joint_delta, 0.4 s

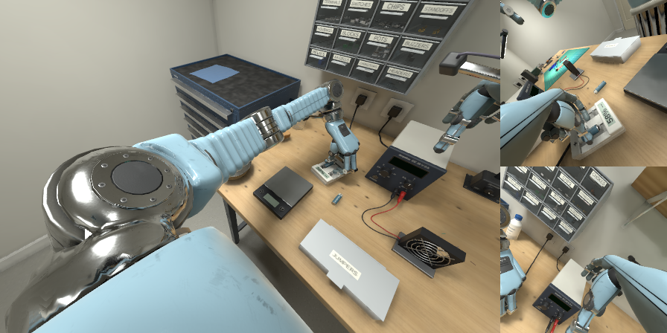R joints 84 40 -46 104 45 -99 66, 598 -17 274, 0 0 -100, 100 0 0, 108, tips 16 23 126, 25 155 127, 7 155 127, -11 156 122, -28 156 103. L joints 66 32 -24 41 84 -96 -90, 599 151 36, 5 16 -99, 18 97 17, 30, tips 17 -66 127, 26 -113 127, 7 -113 127, -10 -63 68, -21 -61 59. Torso joints 389. Camera 100 58 485, 45 49 -75, 73 -68 0

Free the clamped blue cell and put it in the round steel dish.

R500500500498500501499500 L489506470589455511568492t500495499i500503500m500503500r500500500l501500500
